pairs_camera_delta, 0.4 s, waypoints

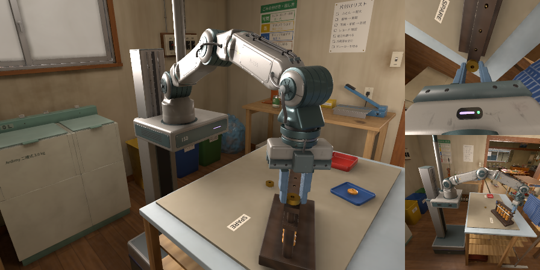R 187 126 503, 3 94 33, 99 0 -10, 28. Base. Camera 489, -4 -94 -33

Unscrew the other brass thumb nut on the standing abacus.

position x=-2 y=+0 z=+1 rotation rx=-1.7 ry=-53.4 rz=-19.2 grip=-18 | base forward=+0 left=+0 turn_left=+0.0
